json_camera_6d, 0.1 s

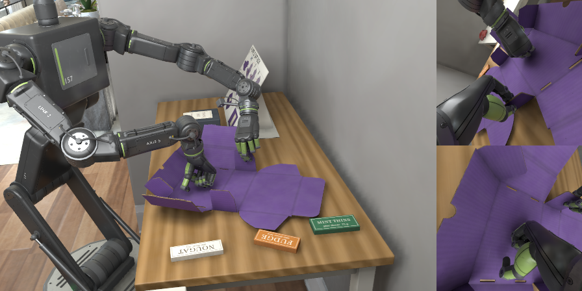R -78 147 1276, -21 97 7, 58 7 81, 9, tips 16 18 107, 20 42 63, 6 42 72, -10 40 66, -21 39 60. L 97 39 1343, 23 90 38, 33 -44 84, 0, tips 15 -36 124, 24 -50 125, 8 -49 125, -10 -40 60, -21 -40 55. Base. Camera 701, -6 -89 -45
{"right": {"position": [-0.078, 0.147, 1.276], "rotation": [-0.784, -0.214, 0.583, 0.584, 0.066, 0.809], "gripper": 0.009, "thumb": [0.016, 0.018, 0.107], "index": [0.020, 0.042, 0.063], "middle": [0.006, 0.042, 0.072], "ring": [-0.010, 0.040, 0.066], "little": [-0.021, 0.039, 0.060]}, "left": {"position": [0.097, 0.039, 1.343], "rotation": [-0.917, 0.069, 0.392, 0.326, -0.437, 0.838], "gripper": 0.000, "thumb": [0.015, -0.036, 0.124], "index": [0.024, -0.050, 0.125], "middle": [0.008, -0.049, 0.125], "ring": [-0.010, -0.040, 0.060], "little": [-0.021, -0.040, 0.055]}, "base": [0.000, 0.000, 0.000]}

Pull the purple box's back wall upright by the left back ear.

{"right": {"position": [-0.079, 0.149, 1.277], "rotation": [-0.784, -0.218, 0.581, 0.580, 0.078, 0.811], "gripper": 0.009, "thumb": [0.016, 0.018, 0.107], "index": [0.020, 0.042, 0.063], "middle": [0.006, 0.044, 0.074], "ring": [-0.010, 0.040, 0.067], "little": [-0.021, 0.039, 0.059]}, "left": {"position": [0.087, 0.031, 1.342], "rotation": [-0.902, 0.120, 0.416, 0.327, -0.440, 0.836], "gripper": 0.000, "thumb": [0.016, -0.053, 0.118], "index": [0.022, -0.043, 0.122], "middle": [0.005, -0.040, 0.120], "ring": [-0.010, -0.041, 0.058], "little": [-0.021, -0.040, 0.053]}, "base": [0.000, 0.000, 0.000]}
